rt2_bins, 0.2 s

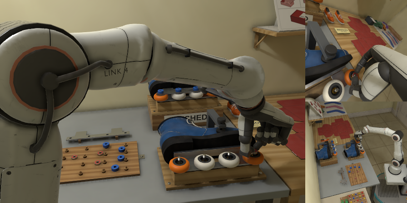R 549 -386 91, 0 -1 -100, 74 -67 1, 4, tips 24 48 155, 26 83 158, 9 64 90, -14 61 81, -31 59 73. Base. Camera -110 -239 516, 90 20 -38, 19 -98 -5

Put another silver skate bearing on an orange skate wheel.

0 128 128 123 128 128 128 255 128 128 128 129 127 128 128 128 127 128 128 128 128 128 127 128 128 128
